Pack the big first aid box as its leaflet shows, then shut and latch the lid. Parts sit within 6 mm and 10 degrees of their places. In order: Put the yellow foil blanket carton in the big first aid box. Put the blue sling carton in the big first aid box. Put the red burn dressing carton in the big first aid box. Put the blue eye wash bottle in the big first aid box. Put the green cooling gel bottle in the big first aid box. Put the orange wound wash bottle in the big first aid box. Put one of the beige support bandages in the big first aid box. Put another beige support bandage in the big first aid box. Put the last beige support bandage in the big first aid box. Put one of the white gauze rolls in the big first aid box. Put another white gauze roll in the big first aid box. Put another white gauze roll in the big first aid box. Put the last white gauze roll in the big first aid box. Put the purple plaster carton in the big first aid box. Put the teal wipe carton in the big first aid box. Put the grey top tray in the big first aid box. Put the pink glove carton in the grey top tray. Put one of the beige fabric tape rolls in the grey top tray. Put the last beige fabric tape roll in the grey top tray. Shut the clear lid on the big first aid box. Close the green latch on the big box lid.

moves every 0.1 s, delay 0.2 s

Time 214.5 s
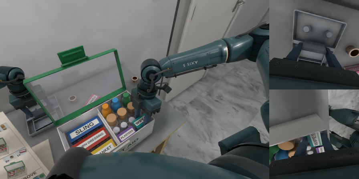C547 R506615313488596475559486421041e583539326 L392628335500600500580500560070e388545265 E478547

hold
R500496500 L500494500
R500488500 L500482500
R500478500 L499466500
R500471500 L500455500
R500469500 L500447500
R500471500 L500442500
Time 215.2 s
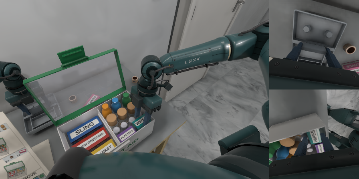C547 R506610313488596475559486421041e584537325 L392621335500600500580500560069e386541264 E478547

R500479499e500488499 L501440500500499499500
R500490500 L500439500
R500498500 L500440500
L500440500
L501439501
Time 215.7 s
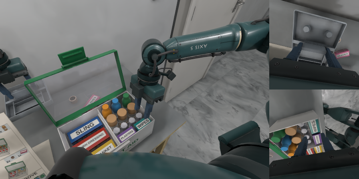C547 R506599313488596475560486421041e586533324 L392592335500600501580499560069e384528261 E478547

L500439501
L507445495e509474498
L518453484
L530466473
L539477467
